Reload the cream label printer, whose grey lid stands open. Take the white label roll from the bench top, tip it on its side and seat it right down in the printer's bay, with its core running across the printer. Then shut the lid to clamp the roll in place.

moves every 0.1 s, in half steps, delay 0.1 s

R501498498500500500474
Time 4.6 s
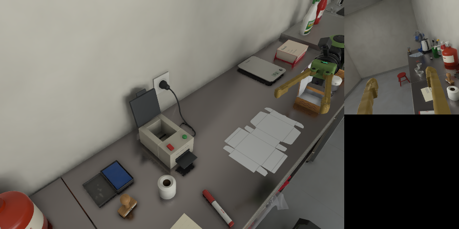C544 R575600361434512426427510567096e681495338

R491504492506498501500
R477514484515494502500
R461522476523490500500
R450528470529488502500
R447532468534488502500
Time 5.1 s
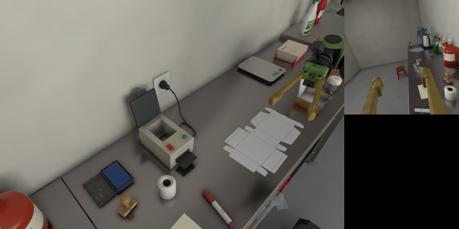C544 R568604357438521424423501563073e680495337

R446534470536488503500
R448532471536488503500
R449534472536488503500
R453532474536488503500
R455532475536488503500
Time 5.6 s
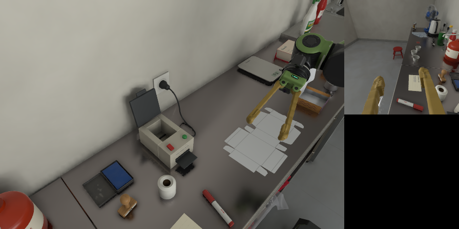C544 R552615349448546429415478548070e674496334

R453532476536490503500
R455534477536490503500
R457532478534488502500
R459532480534488502500
R460534481536488503500
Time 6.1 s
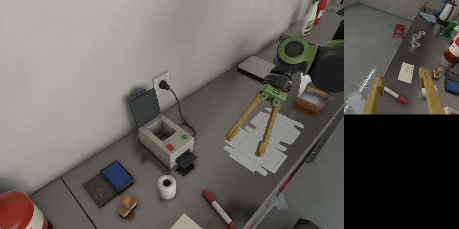C544 R539625343454567441411463527070e669497332

R462532482536488503500
R461530483536488503500
R462532486536488503500
R466532486534488502500
R468532487534488502500
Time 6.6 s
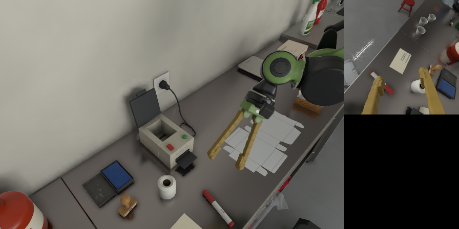C544 R529634339458581459410456504070e664498329

R468532487536488503500
R468530490535488505500
R470530491533488504500
R472532492534486502500
R474532493536486503500
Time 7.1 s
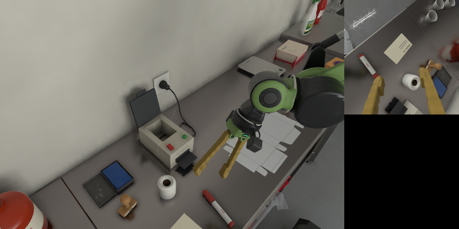C544 R519644337459590484413456476070e655500325

R475530494536488503500
R477530495536488503500
R476530497534488502500
R478530498534488502500
R479530499536488503500
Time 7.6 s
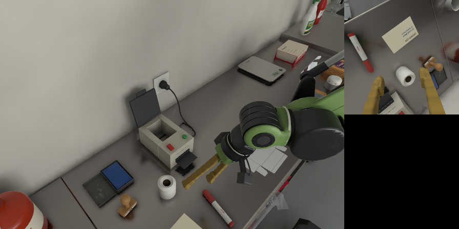C544 R513652336458590506418465455070e647503321

R481530500536486503500
R483530501534486502500
R485528502534488502500
R486528501534488502500
R486530503534488502500
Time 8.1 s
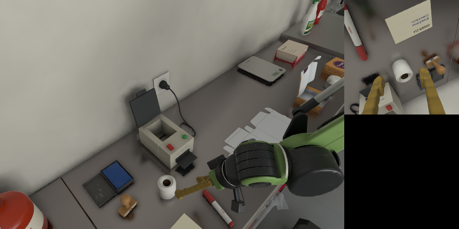C544 R507662337452582531427483434070e634511315

R489530507534488502500
R491526504531488503500
R493520503525492501500
R496510502516496500500
R498504499507498500500
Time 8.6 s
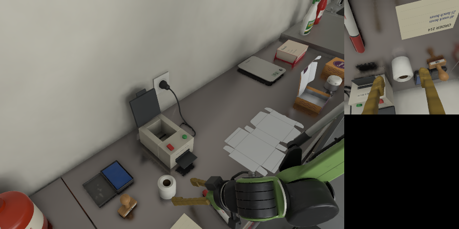C544 R505668339447571546434499425070e624517311

hold
hold
hold
hold
R502496497
